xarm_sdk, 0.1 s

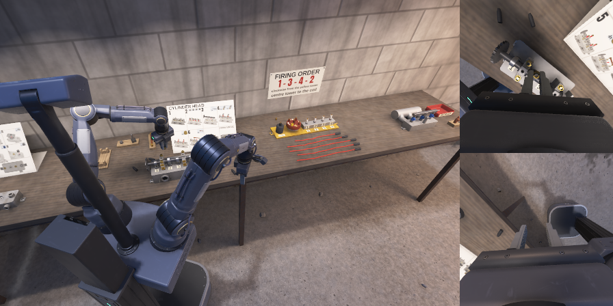R 382 -387 185, 0 0 -100, -100 -1 0, 40. L 484 89 190, 9 19 -98, 89 -46 -1, 12. Base. Camera -348 -550 1037, 70 22 -68, 28 -96 -2
right.set_servo_cartesian([381.6, -387.1, 185.3, 179.9, 0.0, -89.5])
right.set_gripper_position(306)
left.set_servo_cartesian([484.4, 88.8, 189.7, -179.5, -11.8, 62.7])
left.set_gripper_position(93)
base.move(0.0, 0.0, 0.0)

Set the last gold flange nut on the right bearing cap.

right.set_servo_cartesian([381.7, -387.2, 185.2, 179.9, 0.1, -89.5])
left.set_servo_cartesian([484.5, 27.4, 192.5, -179.4, -11.8, 64.5])
left.set_gripper_position(1)
base.move(0.1, 0.0, 0.0)
